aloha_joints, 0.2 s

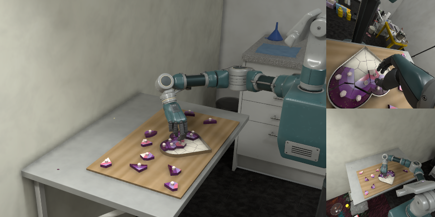R joints 79 28 -83 69 117 -98 -101, 509 -74 61, 0 -2 -100, -80 60 -1, 21, tips 15 29 124, 24 64 125, 6 65 125, -10 41 62, -22 39 56. Torso joints 630. Base. Camera -103 1299 849, 41 -82 -41, -89 -45 2
[1.386, 0.491, -1.449, 1.199, 2.034, -1.714, -1.755, 0.22, 0.015, 0.029, 0.124, 0.024, 0.064, 0.125, 0.006, 0.065, 0.125, -0.010, 0.041, 0.062, -0.022, 0.039, 0.056, 0.630, 0.000, 0.000, 0.000]

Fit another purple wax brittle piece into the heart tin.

[1.373, 0.531, -1.415, 1.223, 2.036, -1.591, -1.566, 0.18, 0.015, 0.032, 0.124, 0.024, 0.064, 0.125, 0.006, 0.064, 0.125, -0.010, 0.040, 0.066, -0.021, 0.039, 0.060, 0.630, 0.000, 0.000, 0.000]
